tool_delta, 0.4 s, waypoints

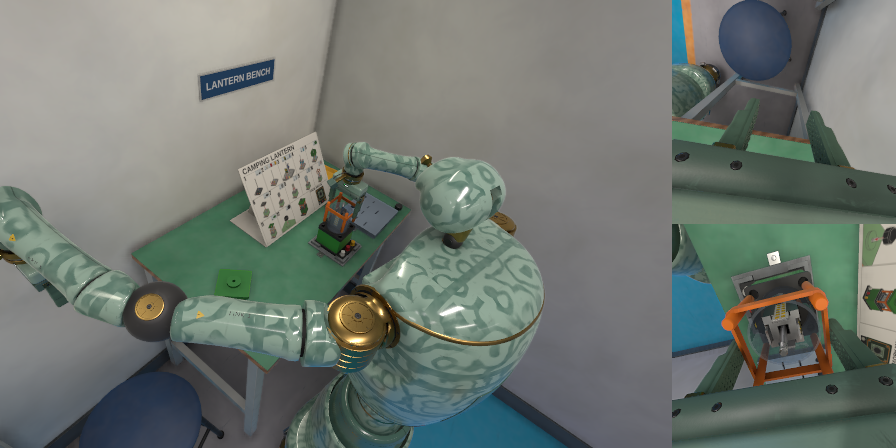R 175 739 883, 0 100 0, -82 0 58, 90. L -443 668 403, 0 100 0, -81 0 58, 54. Base. Camera 923, 14 67 73, 98 -20 0

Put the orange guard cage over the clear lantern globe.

R500500510500500500498 L500500500 B500500500
